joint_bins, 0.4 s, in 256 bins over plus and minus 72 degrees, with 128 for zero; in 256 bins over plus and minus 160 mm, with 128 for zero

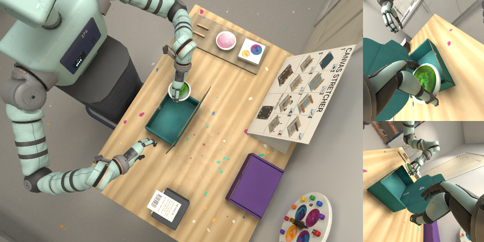R joints 34 57 -9 115 116 -77 -21, 475 -193 1033, 33 25 -91, 15 94 31, 50, tips 13 8 104, 18 71 105, 3 71 105. L joints 45 36 -25 116 100 -111 22, 439 96 959, 5 9 -100, -30 95 7, 81, tips 11 -1 106, 18 -103 96, 3 -104 97. Torso joints 253. Base. Camera 608 -183 1902, -9 17 -98, 86 50 1

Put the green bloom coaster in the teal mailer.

128 128 128 128 128 128 128 160 128 128 128 128 128 128 128 128 128 137 107 115 113 105 132 136 236 128 128 128 128 128 128 128 128 128 129 128 128 128
